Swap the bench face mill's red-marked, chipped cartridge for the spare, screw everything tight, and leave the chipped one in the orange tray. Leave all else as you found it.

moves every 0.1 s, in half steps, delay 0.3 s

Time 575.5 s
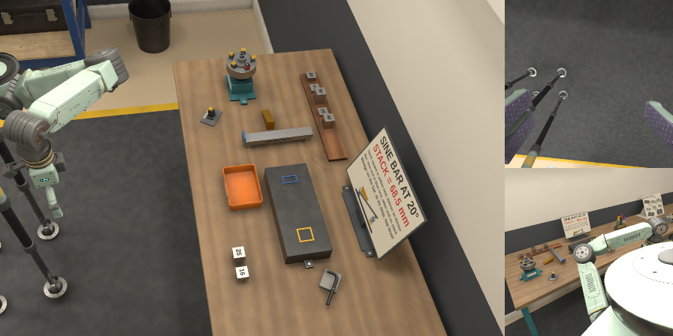C554 R400777426500600500533500406120e422749507

hold
B500499500
B501497501
B503494503
B505490504
B506486505
B507483506
B509480507
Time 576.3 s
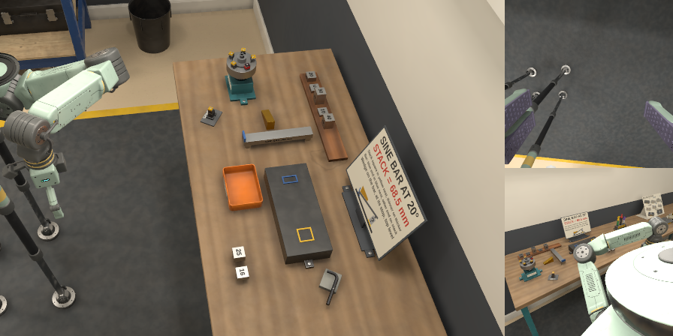C554 R402777425500600500533500406120e424749506

B510477508
B511475509
B512472511
B514469512
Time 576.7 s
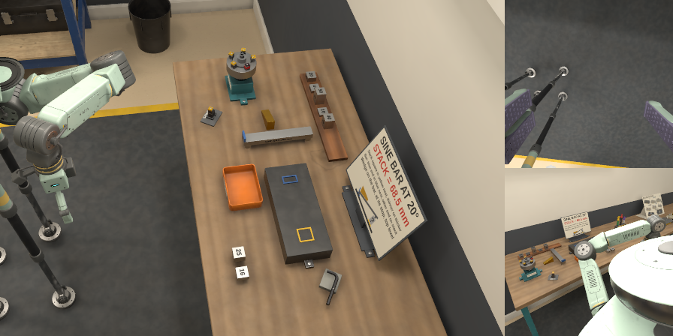C554 R408777421500600500535500406120e429749502

B515466513
B516464513
B516463513
B517461514
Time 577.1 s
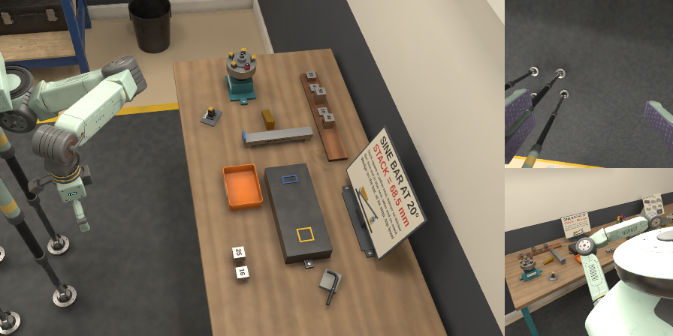C554 R420777415500600500538500408120e439749497

B518460515
B519459516
B519457516
B520456517
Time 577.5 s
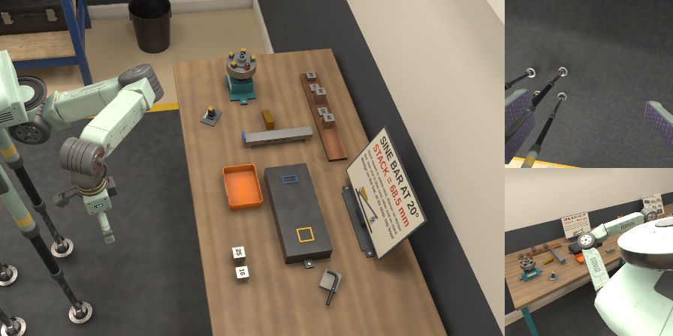C554 R436777408500600500542500409120e451749490

B520455517
B520455517
B521454517
B521455517
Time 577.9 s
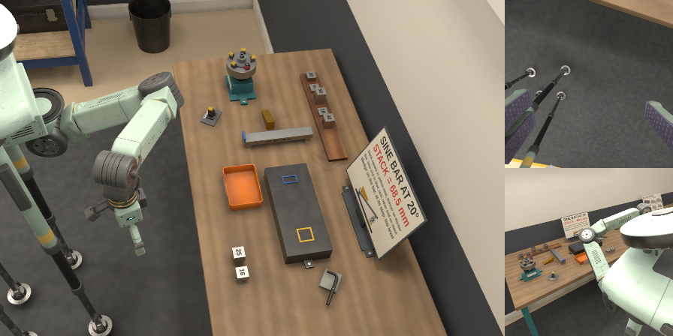C554 R454777400500600500546500411120e466749484

B520455517
B519456516
B519456516
B519457516
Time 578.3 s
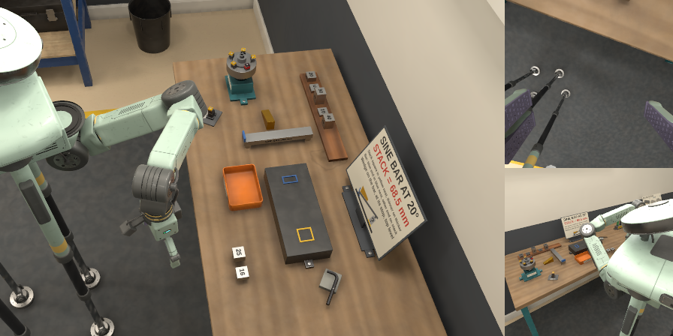C554 R474777394500600500551500414120e481749477

B519458516
B518460515
B517462514
B516463513
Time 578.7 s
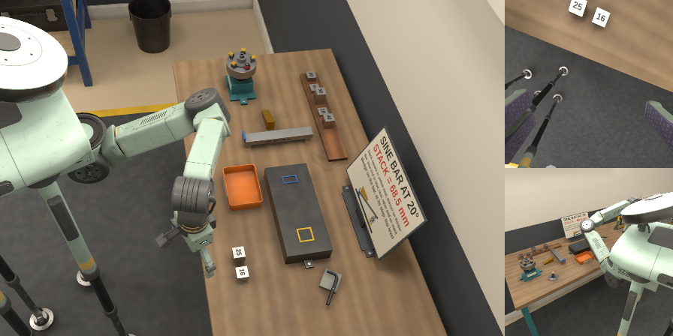C554 R493777388500600500555500417120e496749472

B516465513
B515468512
B513470511
B512473510
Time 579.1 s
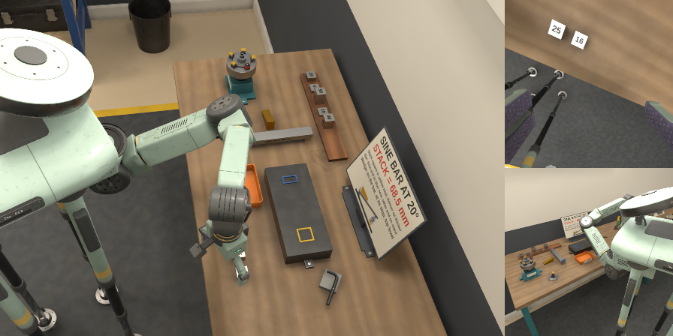C554 R510777384500600500558500419120e509749468

B511475510
B510478508
B508481507
B507484506
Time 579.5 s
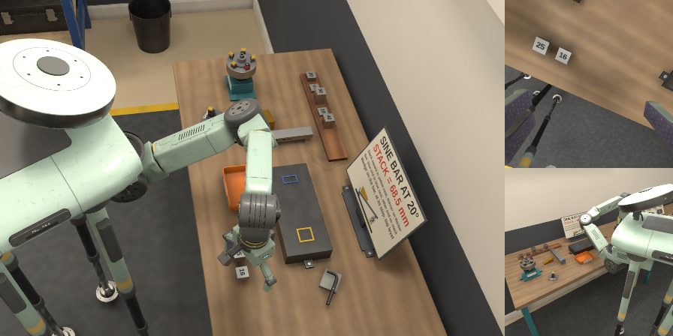C554 R523777381500600500561500421120e519749465

B505488505
B504491503
B502494502
hold
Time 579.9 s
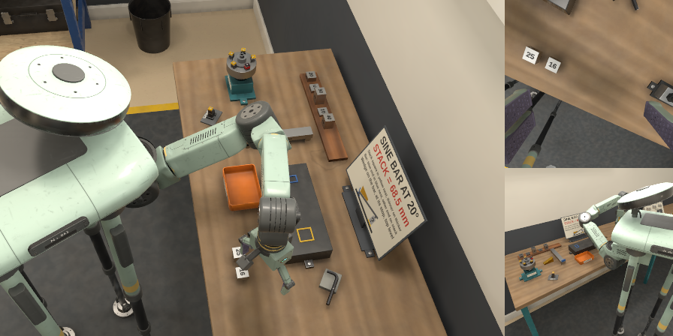C554 R531777380500600500563500422120e525749464

hold
hold
hold
hold
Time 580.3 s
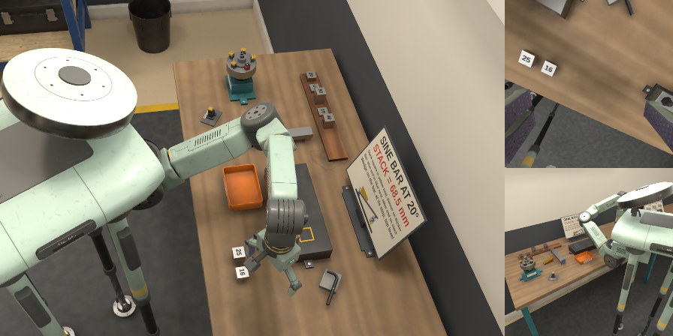C554 R533777379500600500563500422120e526749464

R506498532500498500500
R512496565500494500500
R519494595500490500500
R522494610500490500500
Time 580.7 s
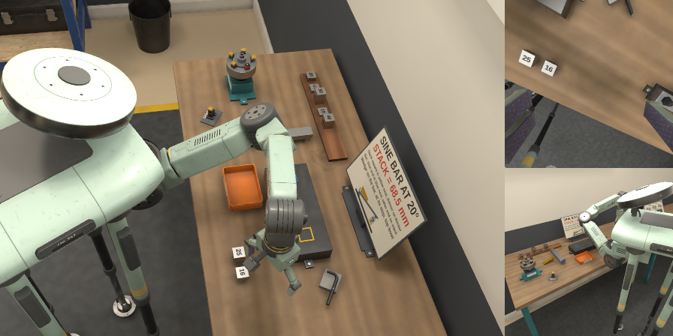C554 R533777382500600500563500423120e525749466

R523494616500490500500e452500597
R521494620502488500500e439492597
R518494623502488500500e439502590
R516494621502488502500e430496583
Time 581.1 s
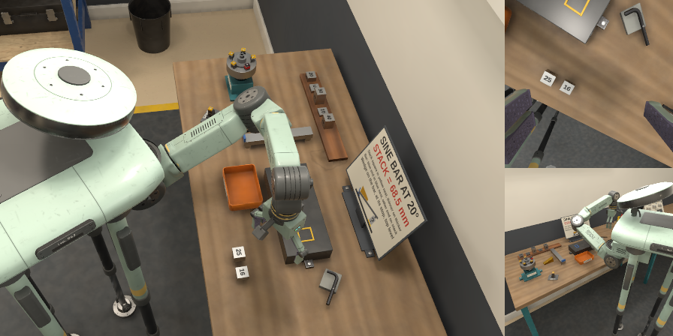C554 R538776404500600499569499427120e519751485

R514494621502488502500e425496578
R510494620502488500500e420492569
R508496623502488500500e417494564
R504494623502490500500e420500556
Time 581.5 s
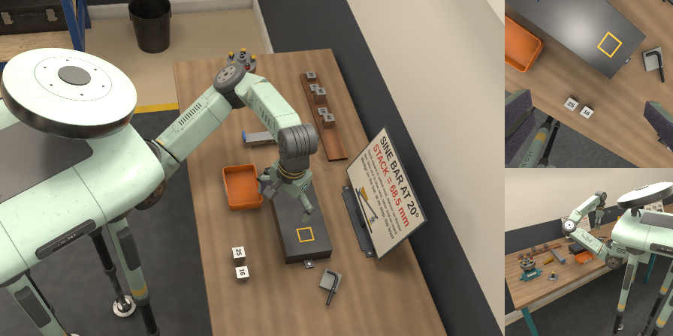C554 R542775430500600499575500434120e504751503

R501494624502490500500e414492549
R498496622500488500500e419498542
R494496623502488500500e420500536
R490496620502490500500e422494526
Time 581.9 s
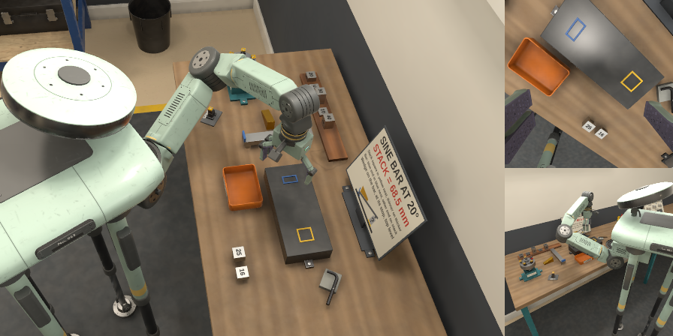C554 R543774457500600500580500440120e486750516

R486496617502490498500e429500523
R482496619502488498500e428496517
R478498620502488500500e427490511
R472498617502490500500e437498511
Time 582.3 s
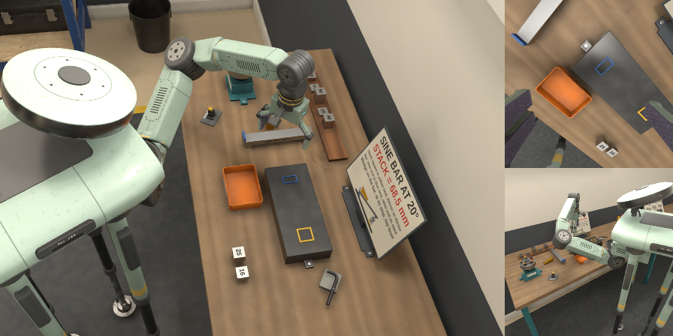C554 R541773483500600500585500447120e470750523

R467498614500490500500e445510512
R464500615500490500500e440496503
R459500614502490500500e442490497
R455498614502490500500e451500501
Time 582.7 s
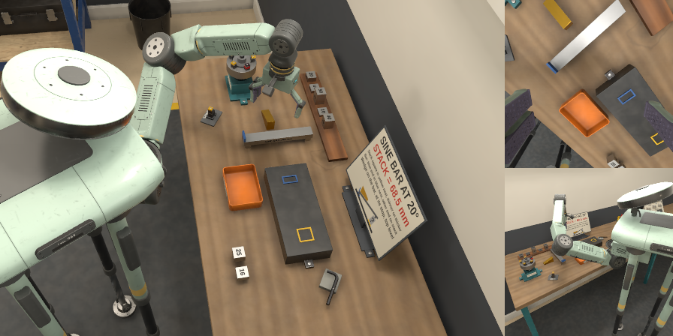C554 R535772508500600499589500454120e455750526

R455500614502490500500e462510505
R455502614502490500500e471510505
R455502610502490500500e476500498
R455500610502492500500e479484490
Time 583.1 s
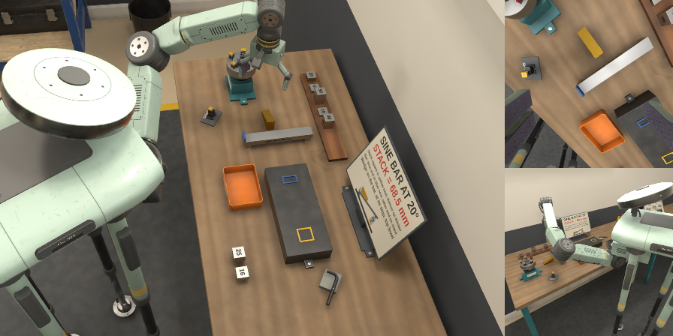C554 R526772533500600499592500461120e445750526

R457498610502492500500e489486492
R458498606502490500500
R466500585502492500500
R477502559
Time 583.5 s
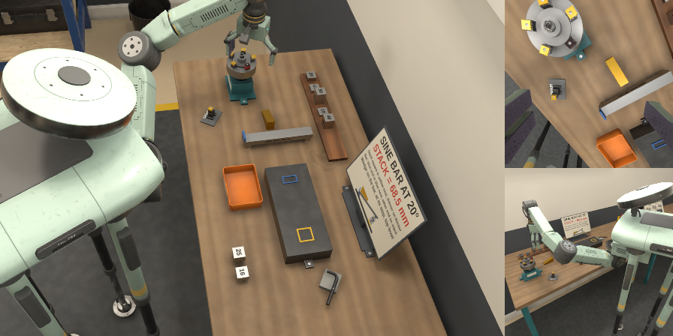C554 R516772557500600499594500467120e441749525

R491500529502498500500
R501500508502498500500
hold
hold
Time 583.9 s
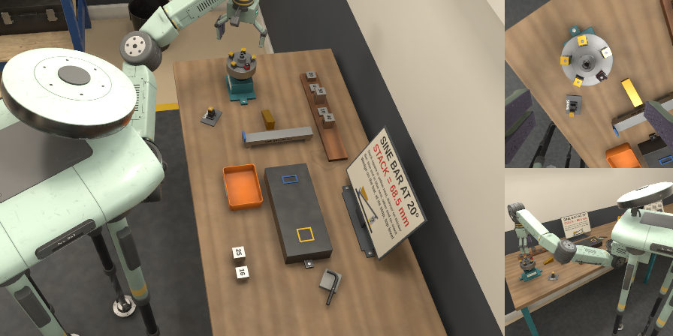C554 R510772571500600499596500470120e442750526

R504514511502516500460
R508530524500534500460
R509552530500542500460
R507562528500538500460
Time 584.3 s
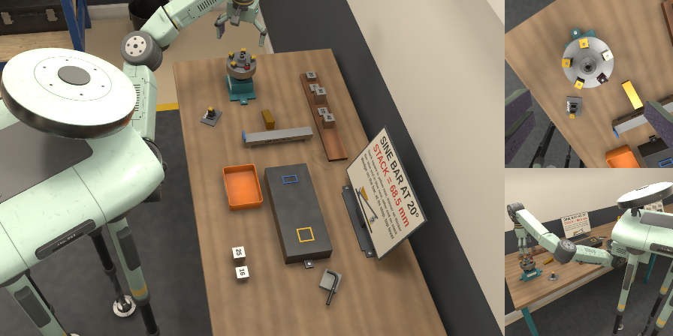C554 R511773572500600500594500467120e443750526

R503556517500526500460
R503540507500512498460
R500530502502502500460
R500524500502500500460
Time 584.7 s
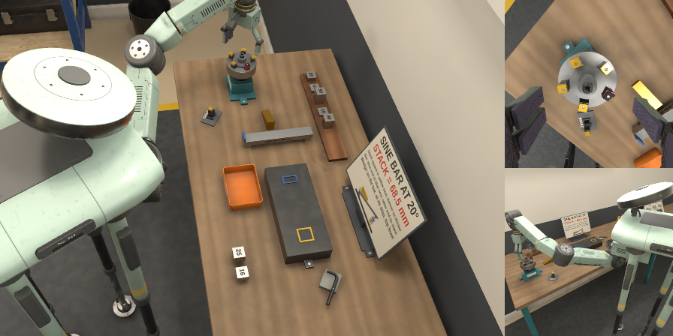C554 R512785577500600500582500443091e444757529

R500516500500500500460
R500506500498500500460
R500500500500500500467
hold
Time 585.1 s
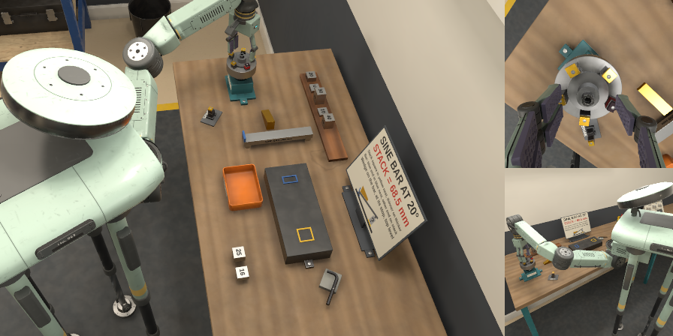C554 R512790577500600500581500442055e442760530

hold
hold
hold
R500500502500500500478
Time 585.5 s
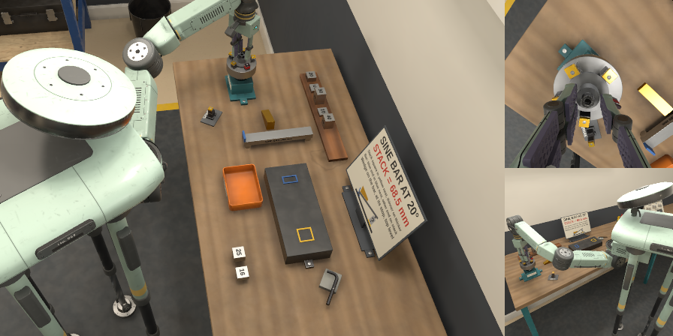C554 R512790577500600500581500442022e442760530

hold
hold
hold
hold
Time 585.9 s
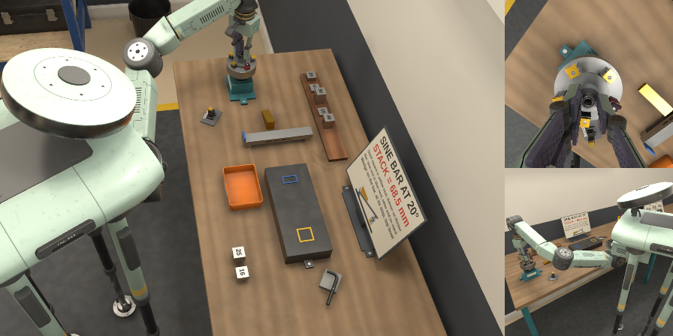C554 R512790577500600500581500442014e442760530

hold
R498500500500492500500
R498500500500454500500
R500500500500412500500
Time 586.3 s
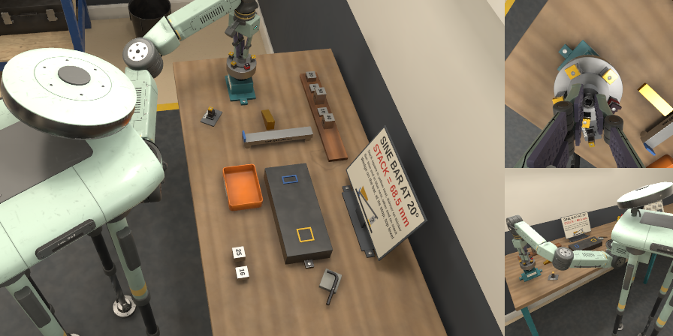C554 R512790577500600500581500442013e442760530

R500500500500392500500
R498500500500388500500
R498500500500388500500
R498500500500388500500
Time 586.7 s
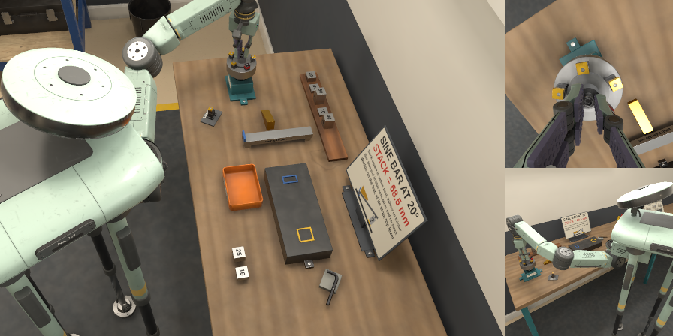C554 R512790577500600500600500492013e441758529

R498500500500390500500
R498500498500390500500
R498500498500388500500
R500500498500388500500
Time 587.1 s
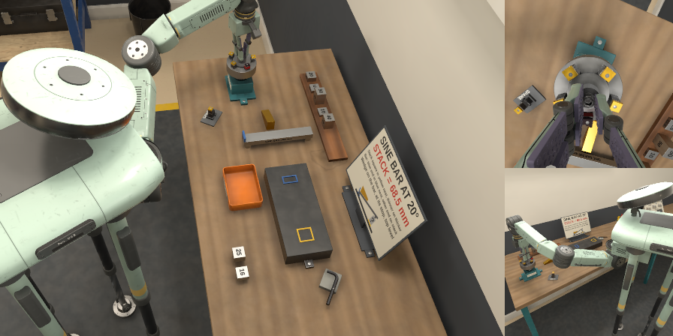C554 R512790578500600500574500567013e441756528

R500500498500388500500
R500500498500388500500
R500500498500388500500
R500500498500390498500
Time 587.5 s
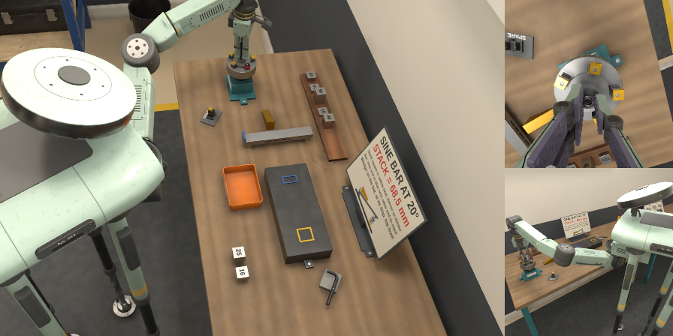C554 R512790578500600500501500600013e441753527

R500500498500388498500
R500500498500390500500
R502500498500386500500
R502500498500388500500e503494496
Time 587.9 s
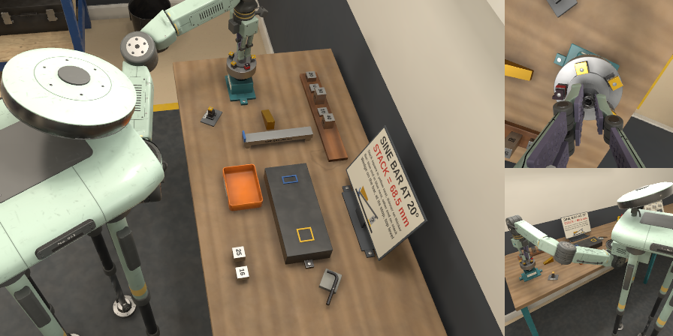C554 R512790578500600500427500569013e440750526

R502500498500390500500
R502500500500390500500e502496498
R502500500500388500500e500506502
R502500500500390498500
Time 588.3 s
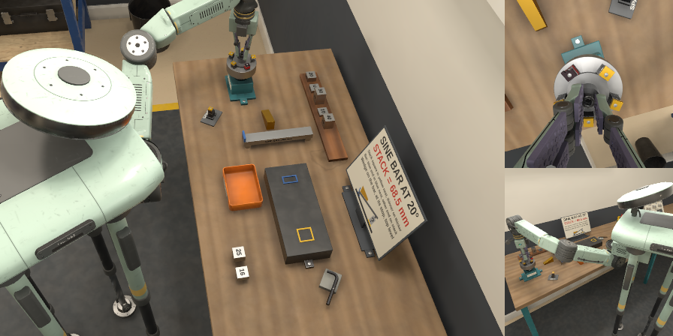C554 R512790577500600500400500493013e441748525

R502500500500390498500e500496498
R502500500500388500500e500504502
R502500500500388500500
R502500500500394500510
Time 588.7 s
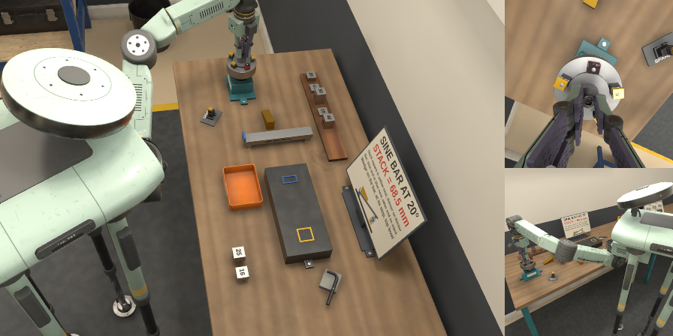C554 R512790577500600500437500422013e441747525

R500500500500432500509
hold
hold
R500500502500508500500
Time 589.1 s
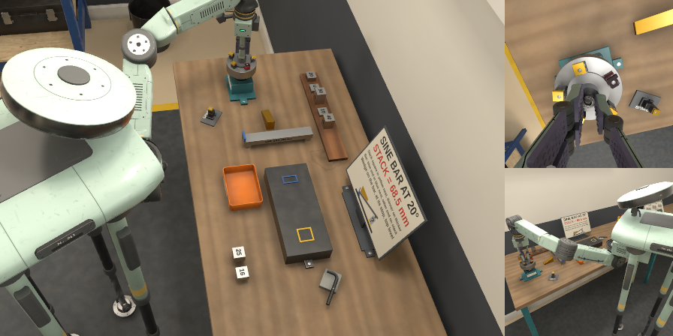C554 R512790577500600500502500400017e441746524

R500500500500546500500
R500500500500588500500
R500500500500608500500
R500500500500610500500
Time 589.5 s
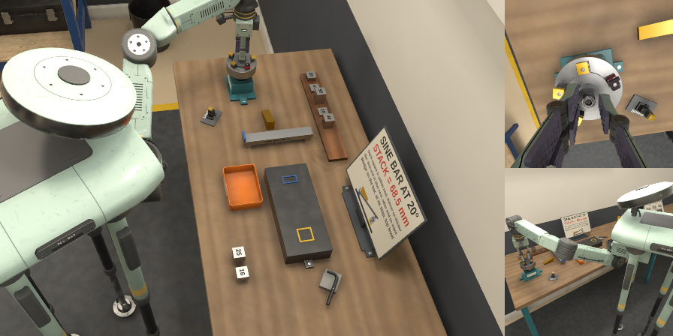C554 R512790577500600500489500401022e441747524

R500500500500612500500
R500500500500610500500
R500502500500612500500
R500500500500610500500
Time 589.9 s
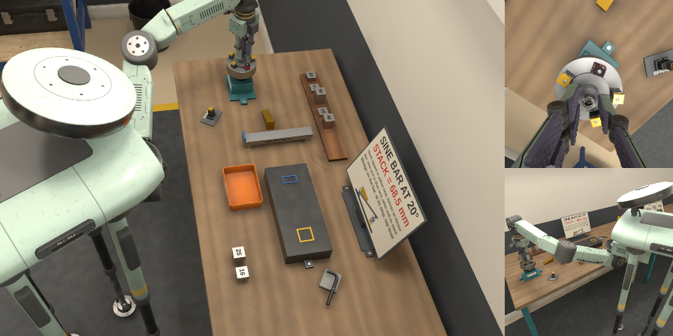C554 R512790577500600500421500438022e441750526

R500500500500610500500
R500500500500612500500
R500502500500612500500
R500500500500612500500
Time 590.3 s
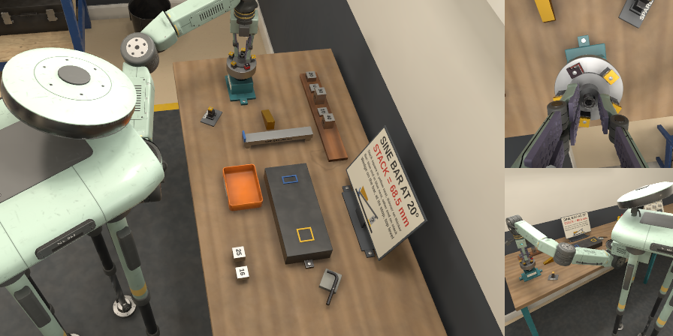C554 R512790577500600500401500516022e441753527

R500500500500610500500
R500500500500612500500
R500502500500614500500
R500500500500612500500
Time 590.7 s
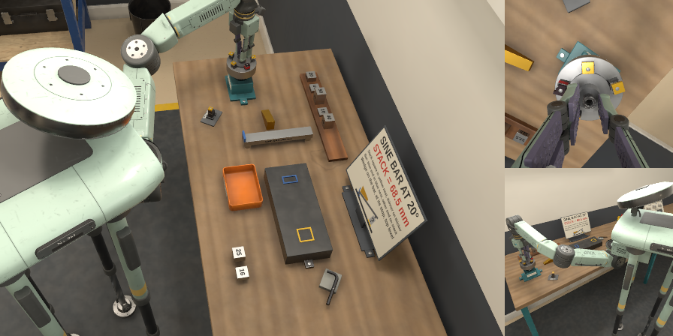C554 R512790577500600500444500583022e441756529

R500500500500610500500
R500500500500612500500
R500500500500610500500e504498501
R502500500500612500500
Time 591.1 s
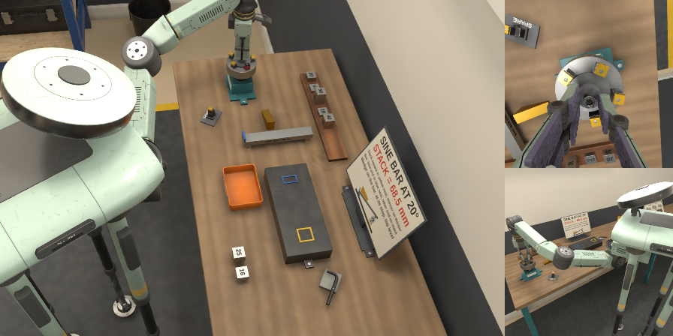C554 R512790577500600500525500597022e441759529

R500500500502610500500
R500502500500610500500
R500502500500610500500
R500500500500614500500e500490498
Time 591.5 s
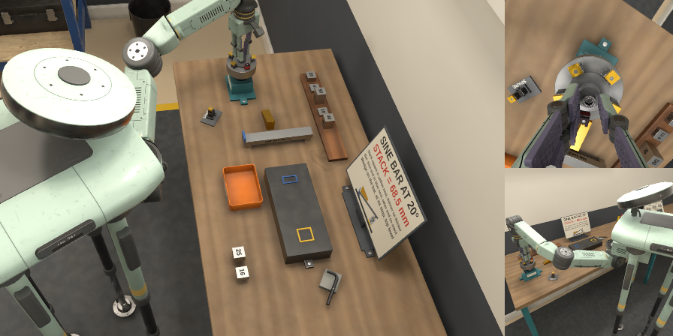C554 R512790577500600500588500547022e441759530

R500498500500612500500e499482494
R500498500500604500500
R500502500500566500500
hold
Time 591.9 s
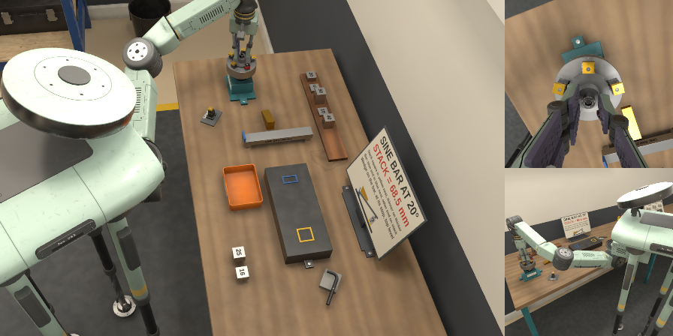C554 R512790577500600500595500468022e441758529

hold
hold
R500500500500500500490
hold
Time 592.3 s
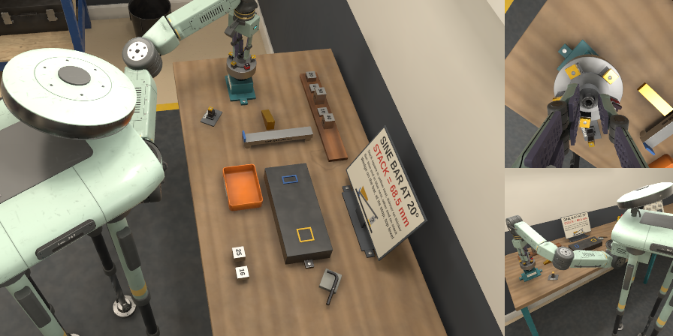C554 R512790577500600500582500442022e441759530

hold
hold
R500500500500476500500
R500500500500432500500
R500500500500400500500
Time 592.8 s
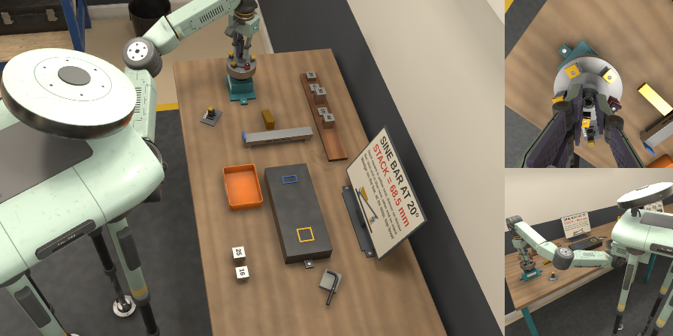C554 R512790577500600500581500442014e441759530

R500500500500390500500
R500500500500388500500
R498500500500388500500
R498500500500390500500
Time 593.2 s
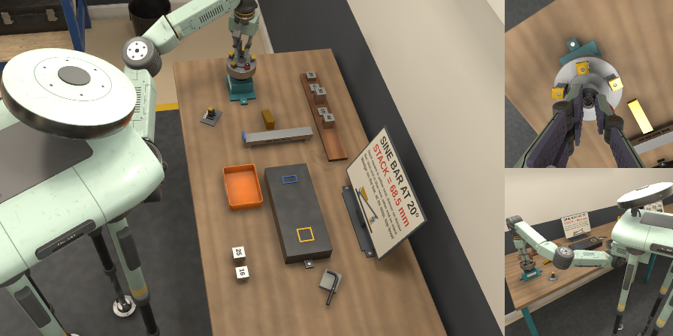C554 R512790577500600500600500491014e441757529

R498500500500390502500
R500498500500386500500
R500498498500388500500
R500498498500388500500
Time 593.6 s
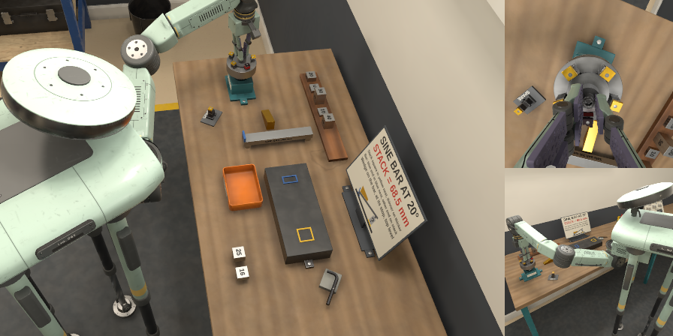C554 R512790577500600501574499567014e441755528

R500498498498390500500
R500498498500390500500
R500498498500388500500
R500498498500390500500e500476488
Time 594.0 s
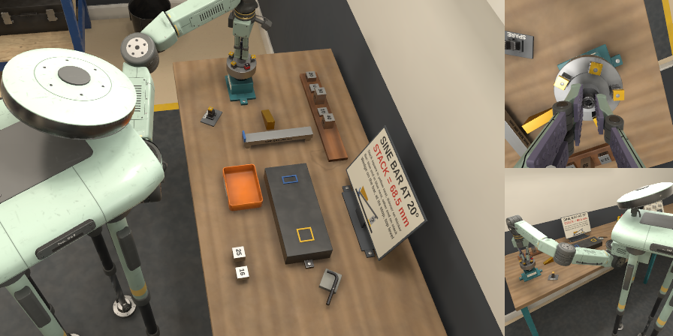C554 R512790578500600500501500600014e441752527

R500498500500390498500e499484494
R500500500500390500500e498500500
R500500500500390500500
R500500500500388500500e500498498
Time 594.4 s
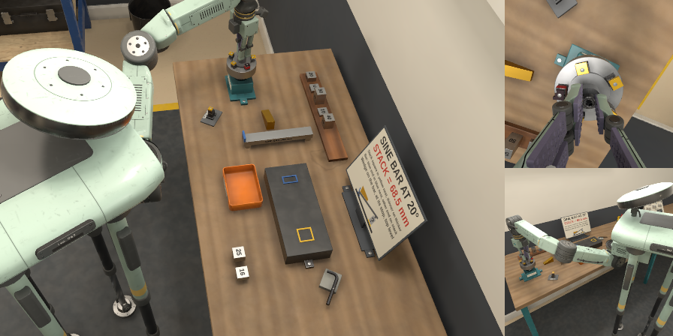C554 R512790577500600500427500568014e441748525

R500500500500390500500e500504502
R500500500500386500500
R500500500500390500500e500498498
R500500500500388500500e500504502
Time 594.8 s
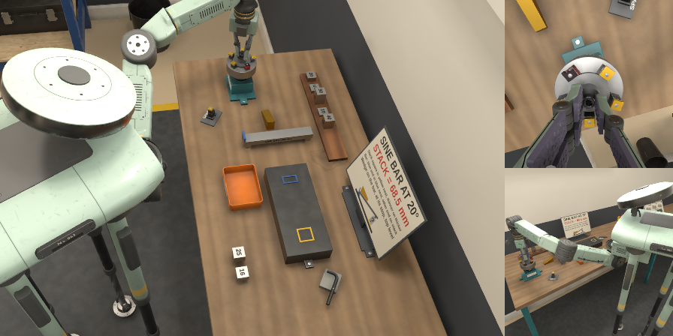C554 R512790577500600500400500493014e441748525

R500500500500390500500
R500500500500388500500e500502502
R500500500500388500500e500506502
R500500500500414500508
